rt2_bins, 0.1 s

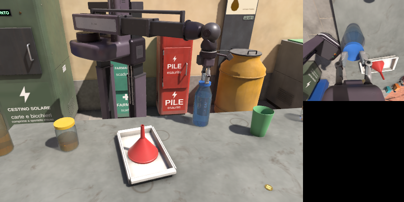R 41 792 218, 0 0 -100, 69 72 0, 30. Camera 833 1132 520, -70 -56 -44, -63 78 0

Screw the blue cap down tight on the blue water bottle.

0 128 128 128 127 128 128 6
